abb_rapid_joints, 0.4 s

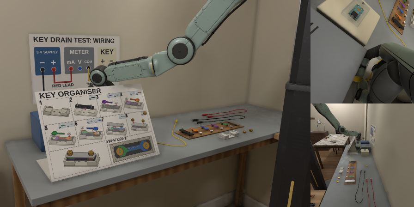R joints -17 30 47 -10 -94 136, 593 120 841, 8 30 -95, -49 -82 -30, 0, tips 20 44 128, 33 63 130, 8 54 76, -13 52 67. Torso joints 828. Base. Camera -134 1056 1265, 47 -85 -23, -87 -49 3
MoveAbsJ [-16.6,30.2,46.9,-10.1,-94.2,136.0], vmax, fine, tool0;
g_MoveTo 0.0;
Set_thumb [20.1,43.5,128.5];
Set_index [33.3,63.3,130.3];
Set_middle [8.4,53.9,75.6];
Set_ring [-13.5,51.7,67.4];
Set_torso [827.6];
Set_base [0.0,0.0,0.0];

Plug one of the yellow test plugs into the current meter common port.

MoveAbsJ [-16.8,29.5,48.2,-10.0,-94.9,136.2], vmax, fine, tool0;
Set_thumb [26.1,60.5,117.5];
Set_index [27.1,52.1,122.9];
Set_middle [8.4,53.7,76.0];
Set_ring [-13.5,51.7,67.5];
